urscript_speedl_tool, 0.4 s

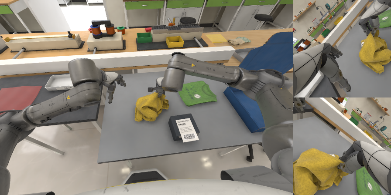R 72 507 426, -1 100 0, -10 -1 99, 0, tips 17 42 134, 26 54 136, 5 53 136, -11 52 132. L -146 441 384, 0 100 0, -33 0 -94, 104, tips 9 10 133, 25 -112 135, 6 -113 135, -11 -113 131. Base. Head -6 51. Camera 619, 0 78 62, 100 0 0

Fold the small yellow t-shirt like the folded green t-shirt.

speedl(in_tool([0.014, 0.018, -0.114, 0.00, 0.00, 0.00]), a=5) # right
rq_move(255) # right
set_thumb([0.000, 0.000, 0.000]) # right
set_index([0.000, 0.000, 0.000]) # right
set_middle([0.000, 0.000, 0.000]) # right
set_ring([0.000, 0.000, 0.000]) # right
speedl(in_tool([0.000, 0.000, 0.000, 0.00, 0.00, 0.00]), a=5) # left
rq_move(0) # left
set_thumb([0.000, 0.000, 0.000]) # left
set_index([0.000, 0.000, 0.000]) # left
set_middle([0.000, 0.000, 0.000]) # left
set_ring([0.000, 0.000, 0.000]) # left
set_base([0.000, 0.000, 0.000])
set_head([0.00, 0.00])
